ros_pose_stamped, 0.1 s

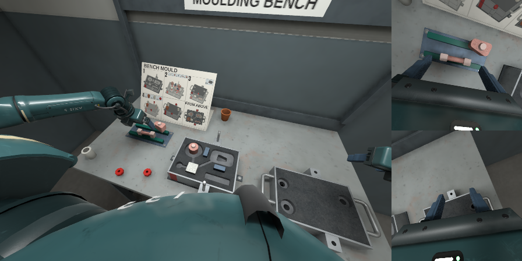R 460 -382 214, 56 -8 -82, -14 -99 0, 58. L 457 420 111, 35 2 -94, 6 -100 0, 110. Base. Camera 104 26 583, 63 22 -74, 33 -95 0
right_pose: {position: {x: 0.4601, y: -0.3821, z: 0.2143}, orientation: {x: 0.952, y: -0.067, z: 0.297, w: 0.021}}
right_gripper: {position: 0.0583}
left_pose: {position: {x: 0.4565, y: 0.4202, z: 0.1114}, orientation: {x: -0.984, y: -0.028, z: -0.176, w: 0.004}}
left_gripper: {position: 0.1100}
base: {forward: 0.0000, left: 0.0000, turn_left: 0.000}

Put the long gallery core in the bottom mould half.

right_pose: {position: {x: 0.4600, y: -0.3815, z: 0.2142}, orientation: {x: 0.952, y: -0.066, z: 0.297, w: 0.021}}
left_pose: {position: {x: 0.4575, y: 0.4205, z: 0.1034}, orientation: {x: -0.984, y: -0.028, z: -0.176, w: 0.004}}
base: {forward: 0.0001, left: 0.0000, turn_left: 0.000}
